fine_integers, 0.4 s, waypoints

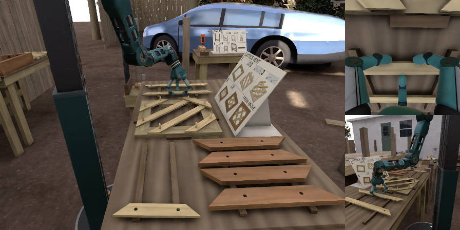R 421 184 869, 0 0 -100, -68 74 0, 53, tips 0 -35 141, 30 17 140, -30 17 140. Base. Camera -24 -926 1321, 31 84 -45, 94 -35 -1
42115,18432,86869,11396,-29243,18,5337,0,-3506,14070,3029,1748,14015,-3024,1746,13996,0,0,0

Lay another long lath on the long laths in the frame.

42132,18458,86060,11221,-29330,5,3468,0,-3198,13947,2552,1475,13814,-2541,1448,13812,21,0,-1
